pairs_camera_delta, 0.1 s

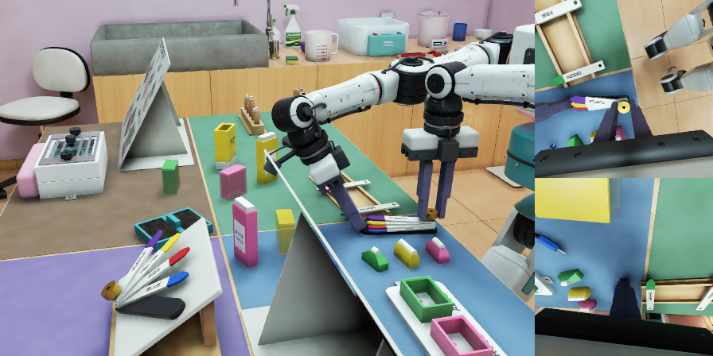R 178 88 1059, 51 79 34, -2 -39 92, 0. L 319 65 1050, 1 92 40, 99 -6 12, 25. Base. Camera 1342, -1 -92 -40

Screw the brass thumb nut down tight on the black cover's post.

R: position x=-1 y=+4 z=+2 rotation rx=+0.2 ry=+0.0 rz=+0.2 | L: position x=-1 y=+1 z=+0 rotation rx=+0.2 ry=+24.3 rz=+10.5 grip=-25 | base forward=+0 left=+0 turn_left=+0.0
